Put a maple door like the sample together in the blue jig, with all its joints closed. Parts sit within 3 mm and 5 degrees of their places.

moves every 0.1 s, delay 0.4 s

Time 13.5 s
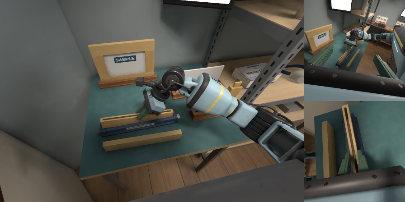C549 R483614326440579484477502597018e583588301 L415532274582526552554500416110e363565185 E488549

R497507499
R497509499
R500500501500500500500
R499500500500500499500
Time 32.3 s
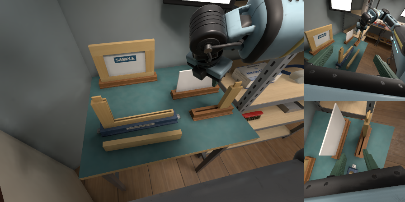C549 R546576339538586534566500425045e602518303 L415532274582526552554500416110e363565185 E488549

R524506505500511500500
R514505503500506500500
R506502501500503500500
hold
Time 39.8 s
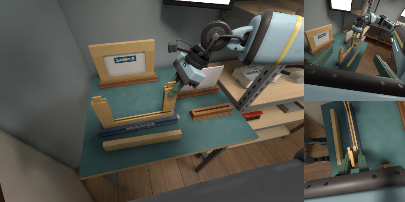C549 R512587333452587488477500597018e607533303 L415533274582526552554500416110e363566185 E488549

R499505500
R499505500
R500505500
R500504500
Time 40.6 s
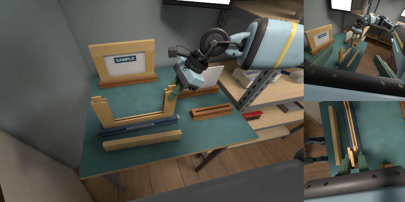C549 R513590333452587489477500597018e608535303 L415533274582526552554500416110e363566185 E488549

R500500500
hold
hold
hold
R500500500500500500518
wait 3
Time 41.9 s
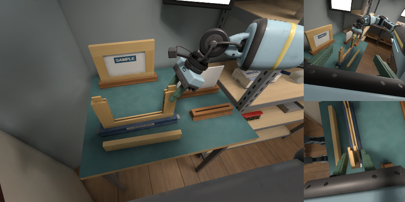C549 R513591333452587489477500597036e608535303 L415533274582526552554500416110e363566185 E488549

R528465509
R535478516499500501500e514496489
R537493527498500501500e509501494
R533506536e500504501
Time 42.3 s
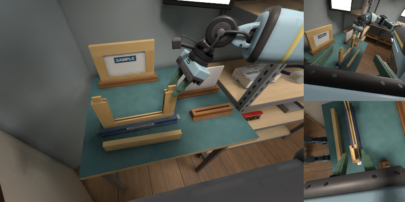C549 R516581333452587489477500597036e610532302 L415533274582526552554500416110e363566185 E488549

R525515542498500500500
R520516545
R519518546499501500500
R517518543
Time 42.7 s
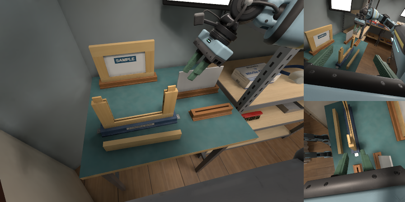C549 R529571341451586488477500597032e615531298 L415533274582526552554500416110e363566185 E488549

R515518538
R512517531500500500500
R508514521
R504510512
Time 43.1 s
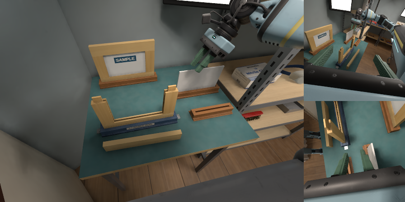C549 R539578360450586486477503597032e608534303 L415533274582526552554500416110e363565185 E488549

R501505505
hold
hold
hold
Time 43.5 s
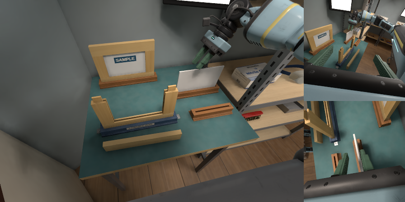C549 R544585373450585485477503597032e598538309 L415533274582526552554500416110e363565185 E488549

R498508500
R496516499
R495521498
R495522499
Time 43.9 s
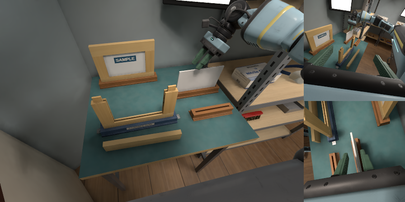C549 R545586375450585486477503597032e597539309 L415533274582526552554500416110e363566185 E488549

R496520499
R496514499
R498507499
R499502500500500499500
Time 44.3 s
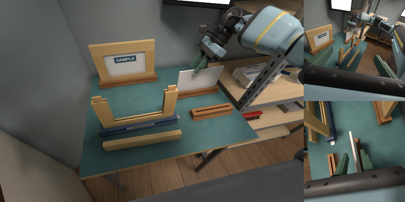C549 R544590374450585486477503597032e597541309 L415533274582526552554500416110e363566185 E488549

R500500500
R500500500500500500468
hold
hold
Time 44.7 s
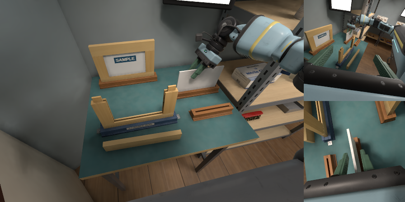C549 R542598374450585486477503597032e597544310 L415533274582526552554500416110e363566185 E488549

hold
hold
hold
R500499500
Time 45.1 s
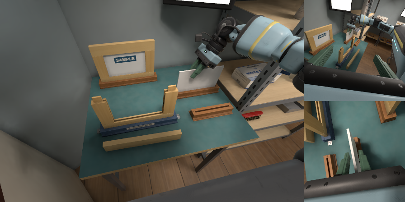C549 R542598374450586486477503597017e597544310 L415533274582526552554500416110e363566185 E488549

R500493500e500493500
R500486500
R500479500
R500478499
R500480500
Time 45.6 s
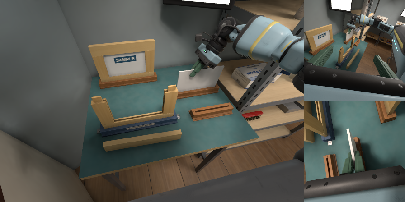C549 R542598374450586486477503597005e597544310 L415533274582526552554500416110e363566185 E488549

R500486500
R500493500
R500498500
hold
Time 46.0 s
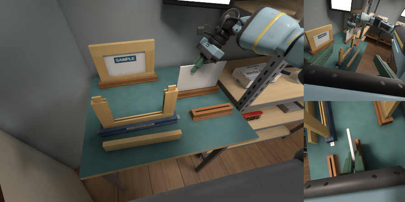C549 R542592374450586486477503597005e597540309 L415533274582526552554500416110e363565185 E488549

hold
R493493496
R484485491
R474475485
R468469481
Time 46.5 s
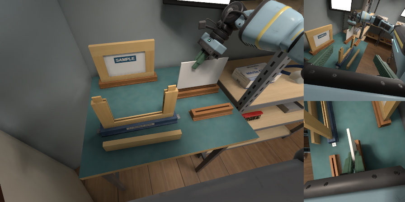C549 R542587374450586486477503597005e597539309 L415533274582526552554500416110e363565185 E488549

R464466480501500500500
R462466479e495480499
R462465479e491479500
R462465479e487480501
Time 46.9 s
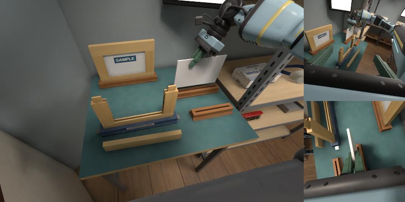C549 R535581370450586486478503597005e598536309 L415533274582526552554500416110e362565185 E488549

R463465478e487480500
R462467477501500501500
R462466476
R462470474
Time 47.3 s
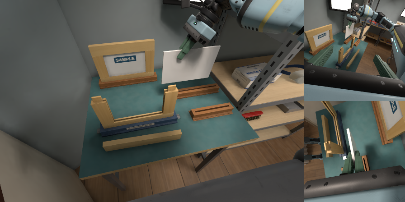C549 R519566361450586487478502597005e595528309 L415533274582526552554500416110e363566185 E488549

R461474471
R460480468
R459486466501500500500e481485499
R460493466e480486499
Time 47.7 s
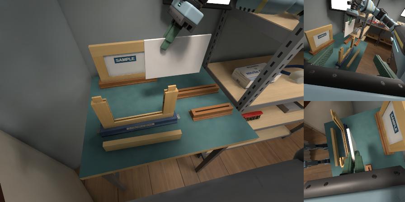C549 R505554352450585488478501598005e589520309 L415533274582526552554500416110e363566185 E488549

R464501468e482489499
R469506473e484493500
R478508481
R487509489
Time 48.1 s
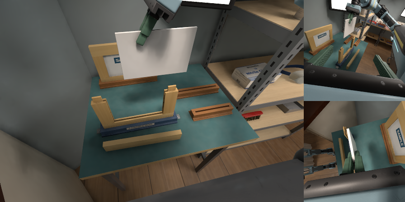C549 R486543337450586488478501598005e581513309 L415533274582526552554500416110e363566185 E488549

R495506495
hold
hold
hold
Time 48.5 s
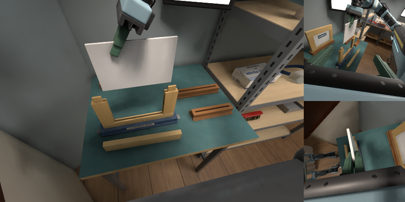C549 R473545325450586488478500598005e574510309 L415533274582526552554500416110e363566185 E488549

R500500501
R500502501500499500500
R500504500
R500505500
R501506500
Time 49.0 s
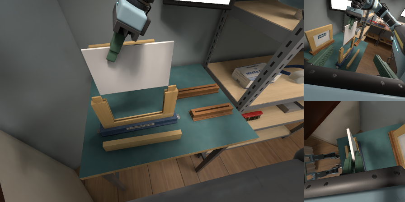C549 R471546323449585488478500598005e573510309 L415533274582526552554500416110e363566185 E488549

R501506500
R500506500
R500505500
R500505500
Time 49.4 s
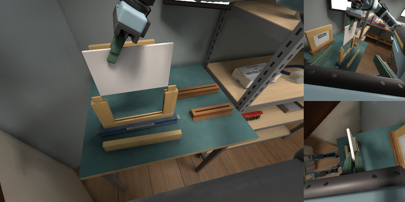C549 R471548324449585488477500597005e573511309 L415533274582526552554500416110e363566185 E488549

R500505500
R500505500
R500505500
R500505500
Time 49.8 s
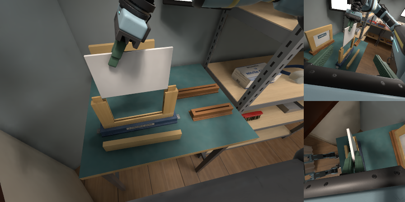C549 R471550324449585488477500597005e573512310 L415533274582526552554500416110e363566185 E488549

R500506500
R501506500
R501505500
R500503500
